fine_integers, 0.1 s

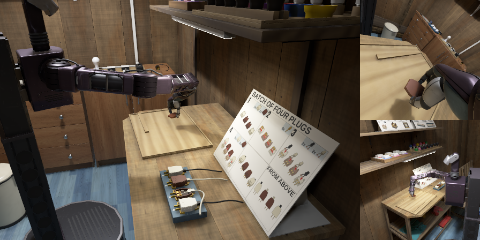R 531 -195 73, 0 -1 -100, -13 99 -1, 20, tips 12 17 105, 13 61 106, 6 37 56, -8 33 51, -18 33 46. Base. Camera -85 -1191 587, 49 76 -42, 83 -55 -2
53114,-19493,7273,-1987,31328,-93,1981,1247,1656,10462,1293,6122,10556,556,3672,5633,-818,3320,5073,-1781,3318,4557,0,0,0

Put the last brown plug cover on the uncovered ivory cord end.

51350,-22428,7584,1741,31371,-49,496,1277,2299,10375,1285,5478,10460,553,3668,5690,-833,3343,5112,-1753,3314,4541,-6,-10,-1
